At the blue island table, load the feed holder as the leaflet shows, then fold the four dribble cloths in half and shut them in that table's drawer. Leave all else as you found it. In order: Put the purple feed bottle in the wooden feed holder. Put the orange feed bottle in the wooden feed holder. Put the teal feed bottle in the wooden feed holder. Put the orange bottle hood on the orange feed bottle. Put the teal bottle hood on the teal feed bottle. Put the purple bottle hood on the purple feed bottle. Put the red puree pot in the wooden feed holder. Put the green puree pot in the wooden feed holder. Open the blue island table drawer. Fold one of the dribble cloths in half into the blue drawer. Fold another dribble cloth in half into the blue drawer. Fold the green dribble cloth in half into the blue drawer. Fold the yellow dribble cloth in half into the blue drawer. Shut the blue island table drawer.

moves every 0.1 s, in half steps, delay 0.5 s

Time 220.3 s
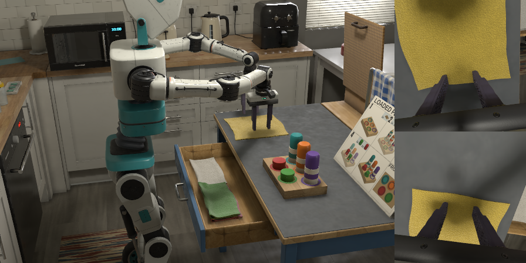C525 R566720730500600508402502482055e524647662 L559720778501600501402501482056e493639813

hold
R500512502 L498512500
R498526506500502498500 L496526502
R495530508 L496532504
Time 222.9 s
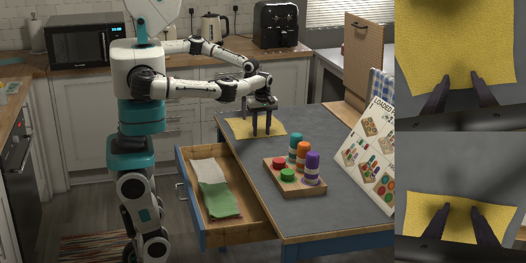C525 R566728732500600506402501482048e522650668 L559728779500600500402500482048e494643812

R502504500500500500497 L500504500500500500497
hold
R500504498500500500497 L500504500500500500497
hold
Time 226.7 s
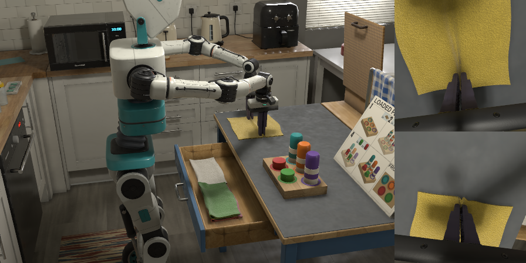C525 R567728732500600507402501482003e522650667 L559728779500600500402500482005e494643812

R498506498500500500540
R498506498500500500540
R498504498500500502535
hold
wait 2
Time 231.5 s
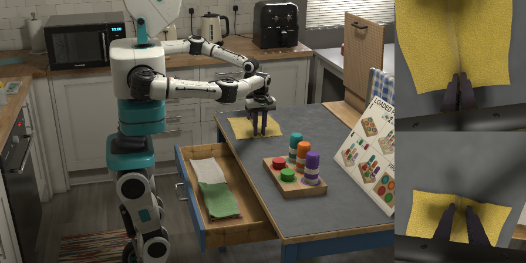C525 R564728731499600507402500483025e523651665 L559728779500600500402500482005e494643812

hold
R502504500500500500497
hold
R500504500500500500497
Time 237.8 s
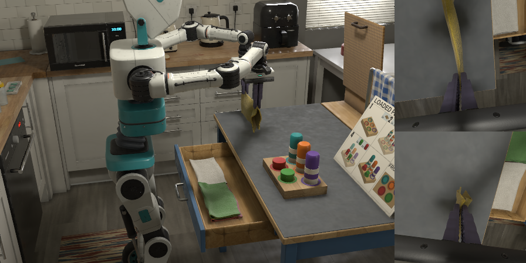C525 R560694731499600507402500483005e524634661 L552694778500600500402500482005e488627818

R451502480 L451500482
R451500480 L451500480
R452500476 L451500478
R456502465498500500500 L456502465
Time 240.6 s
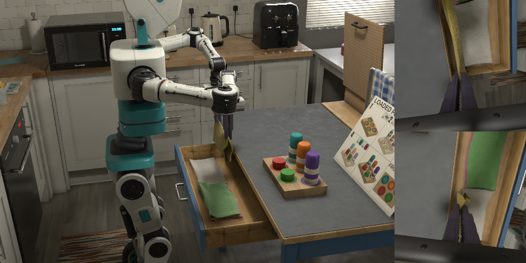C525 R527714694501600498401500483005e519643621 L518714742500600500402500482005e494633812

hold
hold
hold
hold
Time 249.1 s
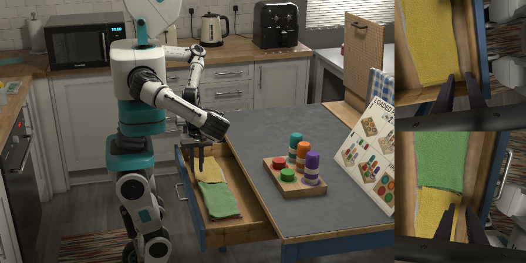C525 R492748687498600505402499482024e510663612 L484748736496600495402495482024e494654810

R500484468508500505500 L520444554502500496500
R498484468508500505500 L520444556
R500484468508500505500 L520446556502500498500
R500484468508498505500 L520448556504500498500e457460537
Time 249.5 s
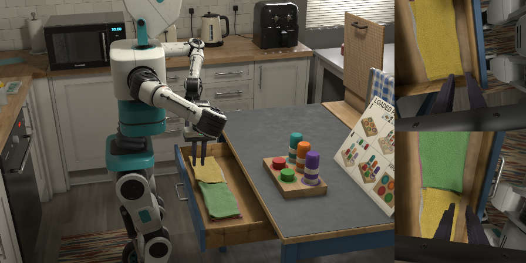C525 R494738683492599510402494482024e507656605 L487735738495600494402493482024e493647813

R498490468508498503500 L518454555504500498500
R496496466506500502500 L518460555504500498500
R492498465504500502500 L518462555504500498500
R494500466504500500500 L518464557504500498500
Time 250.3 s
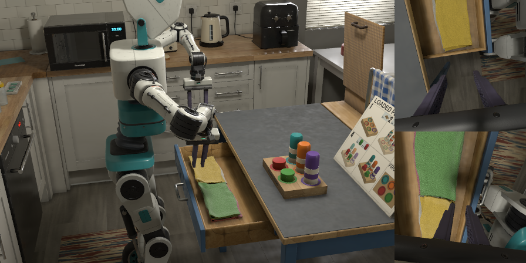C525 R494732669486597521402491480024e487648585 L495712762498600497402498482060e473631833

hold
R500500500
R496502500
R478512496502500502500
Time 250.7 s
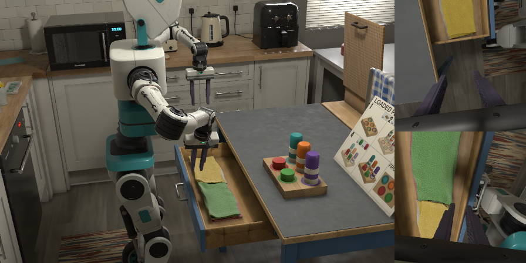C525 R493732663485596525403491480024e476645579 L498705773500600499402499482060e463629839

R459522491506500504500
R451524490506498506500
R450524492506498506500 L500500500
R456526493504498504500
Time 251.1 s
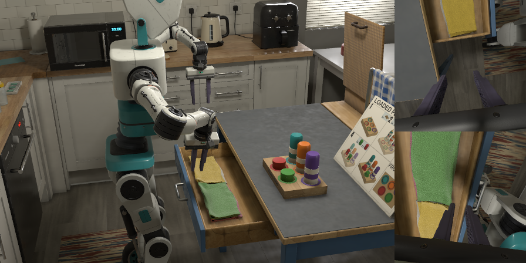C525 R493732662485596525403490480024e475645579 L499704774500600500402500482060e462629839

R465526491504500502500
R468526494502500502500
R470530494
R478536496490500497500
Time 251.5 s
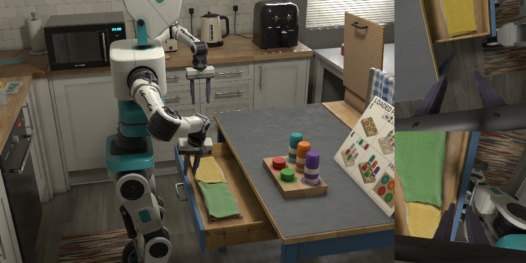C525 R484736660482594528403487478024e470644577 L499704774500600500402500482060e462629839

R488540497479500490500
R494540500475502486500e564538527
R496538500477502486500
R498532500481502491500
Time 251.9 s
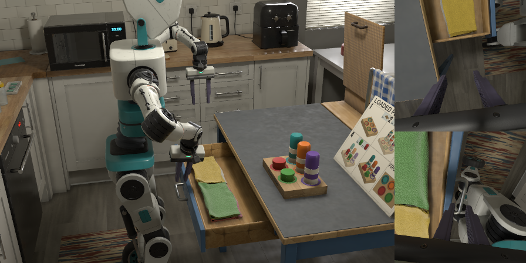C525 R476742659479593530404486478024e466644576 L499704774500600500402500482060e462629839

R498528500484502495500
R500524498488500495500
R498524498488500497500
R498526500488500497500
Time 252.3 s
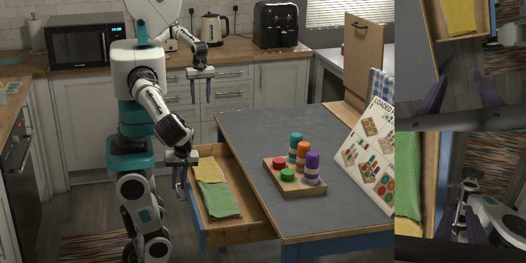C525 R473750658485597518403489480024e475650580 L499704774500600500402500482060e462628839

R500522502490500495500
R498514500494500498500
hold
hold
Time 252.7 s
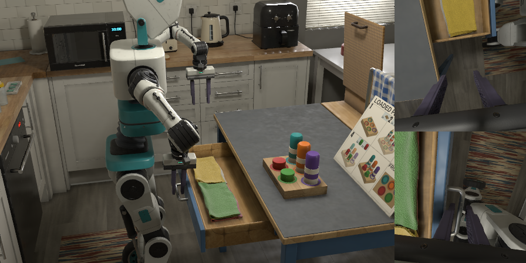C525 R473757658491599506402492482024e485658586 L499704774500600500402500482060e462628839

R500498500500500500494
hold
hold
hold
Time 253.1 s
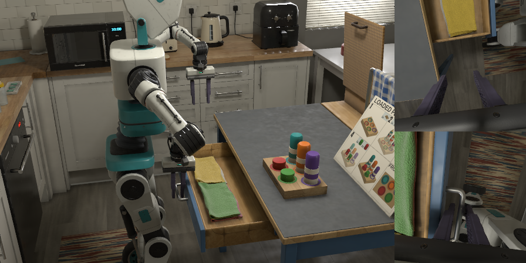C525 R472761658493600499402493483024e489664591 L499704774500600500402500482060e462628839

R500500500500500500494
hold
R498500500500500500496
hold
hold
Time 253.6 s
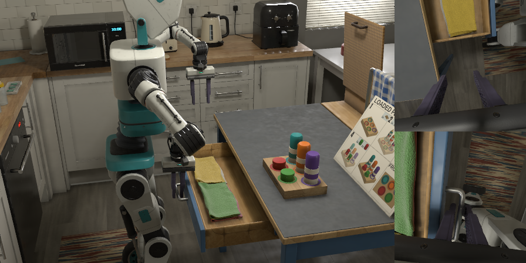C525 R472761658493600499402493483021e489664591 L499704774500600500402500482060e462628839

hold
R512500503500500498500
R524500504500500494500
R536500507501502490500
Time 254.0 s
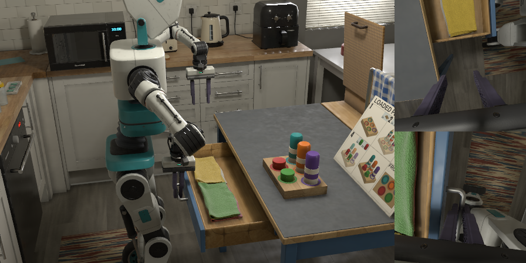C525 R473761658494600499402494482012e489664591 L499704774500600500402500482060e462628839

R538502507503502490500
R546502507503502486500
R555502510503502484500
R559502510501502482500
R559502510501502482500
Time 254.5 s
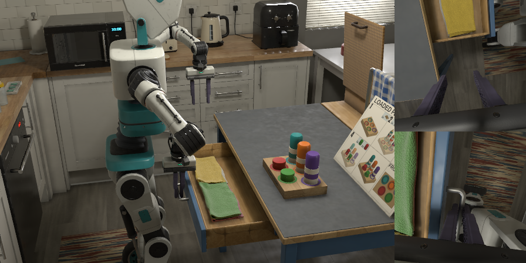C525 R474761658495600499402495482012e489664591 L499704774500600500402500482060e462628839

R559500510503502482500e510498507
R561500510503502482500e512496507
R559500510503502482500
R557500510503502482500
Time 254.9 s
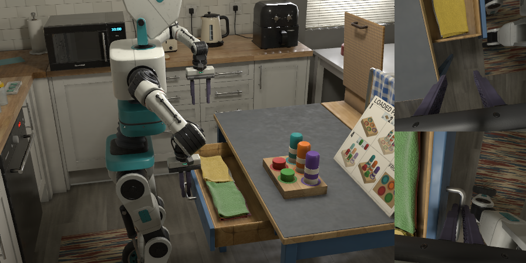C525 R483761660503600501402503482012e490664591 L499704774500600500402500482060e462628839

R555500510503502484500
R555500510503502484500
R555498510503502484500
R553498510501502484500
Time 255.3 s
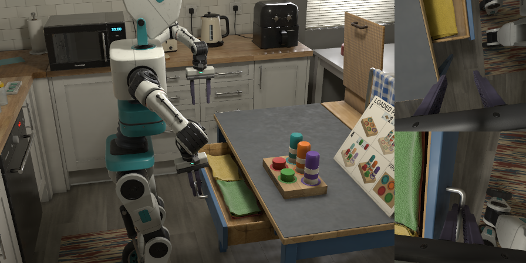C525 R493761662513599503403514482012e491663592 L499704774500600500402500482060e462628839

R549498510501502486500
R545498509503502490500
R543498509503502492500
R543498509503502492500e511498509
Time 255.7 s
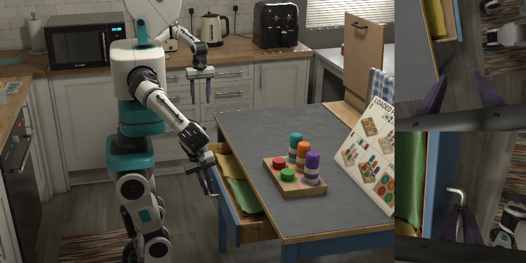C525 R506761664526596505405527482012e492664593 L499704774500600500402500482060e462628839

R544498507503502490500e513496511
R542498507501502490500e509502509
R534498506e509502509
R526498506
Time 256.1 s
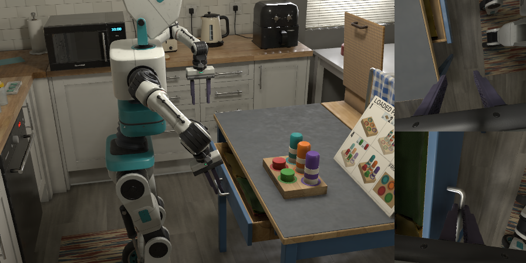C525 R517761666535594506408535483012e494665595 L499704774500600500402500482060e462628839

R518498503
R510500503
R506500502
R506500502
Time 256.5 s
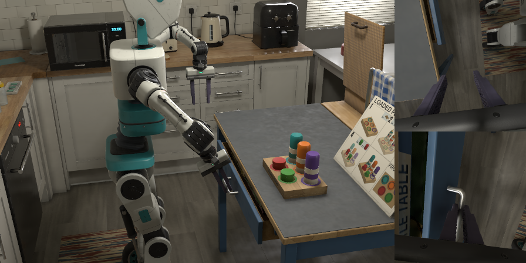C525 R526761668540591507410541483012e496664597 L499704774500600500402500482060e462628839

hold
hold
hold
R502500500
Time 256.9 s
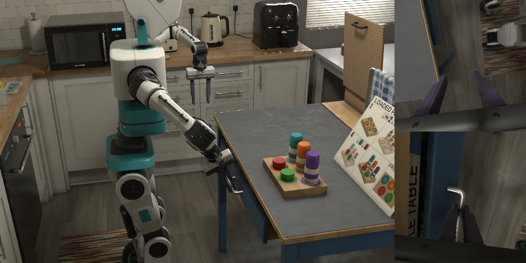C525 R530761669541591507411542483012e498664598 L499704774500600500402500482060e462628839

R504500500
hold
hold
hold
R502500500502500500516
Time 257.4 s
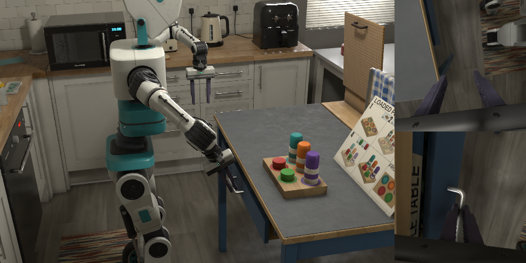C525 R531761669541591507411542483012e498664598 L499704774500600500402500482060e462628839

hold
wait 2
R498502500500502500500
hold
hold
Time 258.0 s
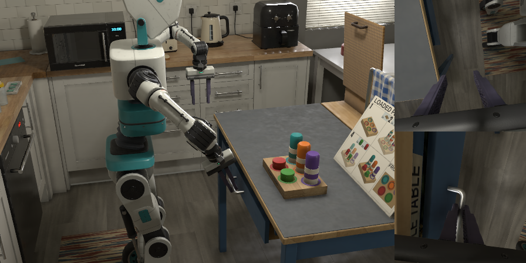C525 R531761669541591507411541483012e498664598 L499704774500600500402500482060e462628839

hold
R496494498
R490482497
R488474499
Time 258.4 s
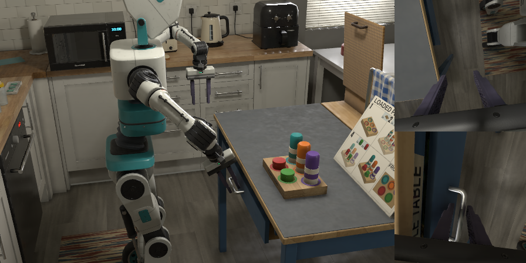C525 R532761669541591507411542484028e498664598 L499704774500600500402500482060e462628839

R488472499
R488474497
R488474497502500498500
R486468499
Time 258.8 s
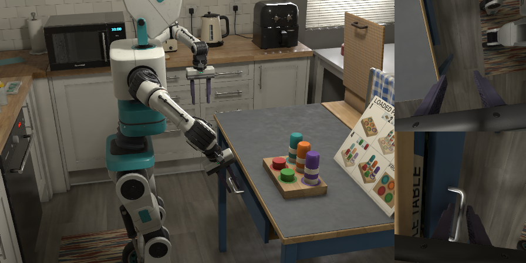C525 R531760669541591507411542484028e498664598 L499704774500600500402500482060e462628839

R482462497500500500500
R480456497
R480454497
R484454497497500508532
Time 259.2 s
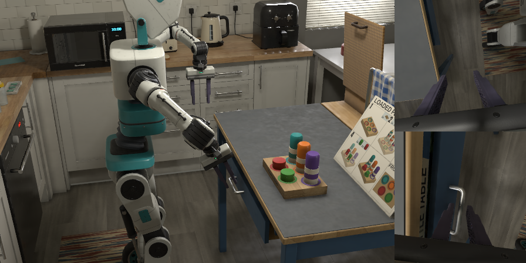C525 R528754668541591508411542484028e496662595 L499704774500600500402500482060e462628839

R490450497494498522500
R494446502494496532500e522454506
R494442502492496533500
R494438504494496530500
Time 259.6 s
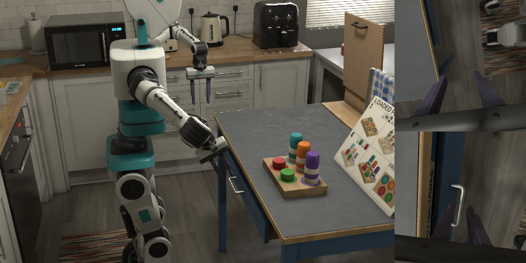C525 R525746668542590508411543485028e494658592 L499704774500600500402500482060e462628839

R494432504497500520500
R496430504497502514500
R496432504497502512500
R498432502497504512500
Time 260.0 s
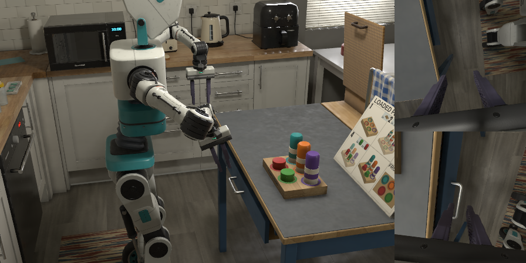C525 R522733667526596505405526481038e495651591 L499704774500600500402500482060e462628839

R498430502499504512500
R496446502499502510500e508472507 Le500500500
R498476502
hold
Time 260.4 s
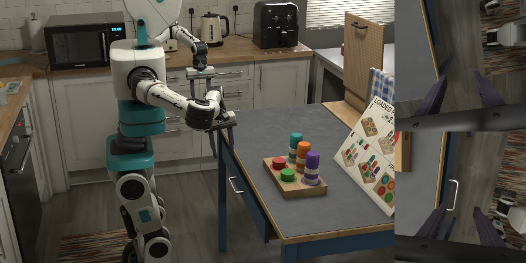C525 R521720668513599503403513480060e498644593 L499704774500600500402500482060e462629839

hold
hold
hold
hold
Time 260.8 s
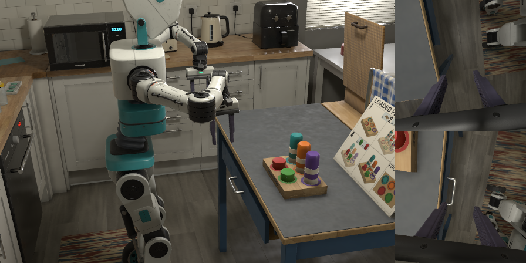C525 R520705668504600502402504482060e500638594 L499704774500600500402500482060e462628839

hold
hold
hold
hold
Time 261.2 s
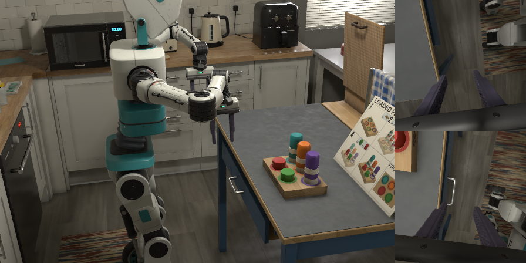C525 R520705668504600501402504482060e500637594 L499704774500600500402500482060e462629839

hold
hold
hold
hold
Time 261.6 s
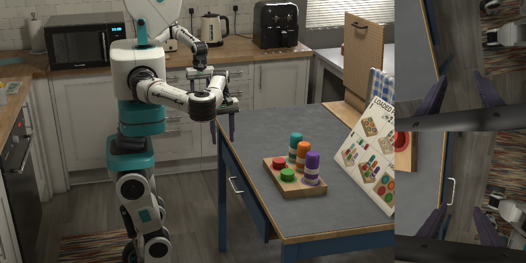C525 R520705668504600501402504482060e500637594 L499704774500600500402500482060e462629839

done
